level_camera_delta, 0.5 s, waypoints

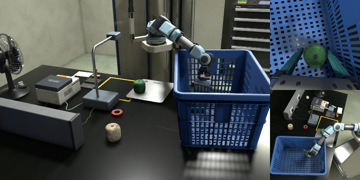R 308 783 1368, -19 94 -29, -91 -6 42, 80. Camera 841, -2 45 89, 100 5 0

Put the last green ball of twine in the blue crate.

R500316537484481505500
